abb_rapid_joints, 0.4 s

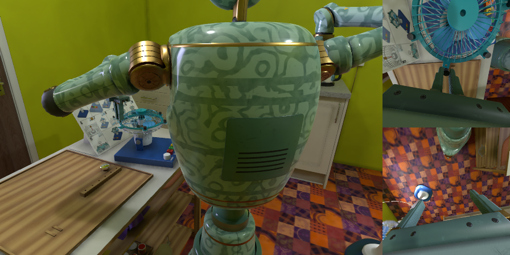R joints 50 117 -26 137 -96 111 -151, 234 -399 402, 0 0 -100, 57 82 1, 110. L joints 39 63 -31 112 120 -131 -150, 405 372 220, 0 -1 -100, -79 -61 0, 14. Torso joints 398. Base. Camera -606 246 573, 91 -17 -38, -18 -98 0
T_ROB_R: MoveAbsJ [49.6,117.3,-25.6,136.5,-96.4,110.6,-150.7], vmax, fine, tool0;
T_ROB_R: g_MoveTo 110.0;
T_ROB_L: MoveAbsJ [39.5,62.9,-31.0,112.3,119.9,-131.1,-149.7], vmax, fine, tool0;
T_ROB_L: g_MoveTo 13.7;
Set_torso [398.0];
Set_base [0.0,0.0,0.0];

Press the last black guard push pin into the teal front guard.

T_ROB_L: MoveAbsJ [37.0,62.3,-30.0,112.0,117.1,-129.4,-151.4], vmax, fine, tool0;
T_ROB_L: g_MoveTo 0.0;
Set_base [-0.1,0.1,0.0];
